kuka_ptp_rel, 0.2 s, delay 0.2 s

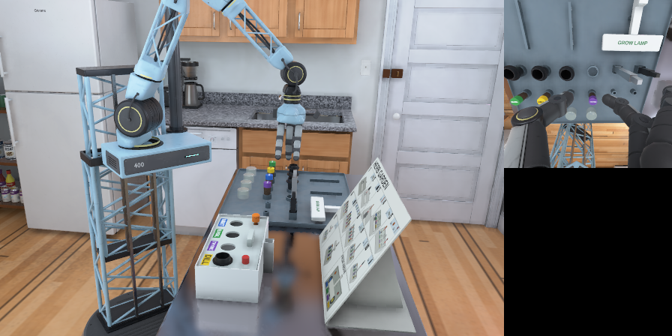R joints -40 19 14 118 -9 45 104, 397 427 1100, 1 -3 -100, 72 -70 3, 51, tips 0 -38 176, 30 125 157, 0 36 178, -30 125 157. Torso joints 580. Camera 1557 -573 1538, -77 55 -31, 58 81 1

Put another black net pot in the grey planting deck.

PTP_REL {A1 -2.71, A2 3.49, A3 -0.66, A4 0.12, A5 -2.44, A6 -3.67, A7 1.66}
GRIP(51.6)
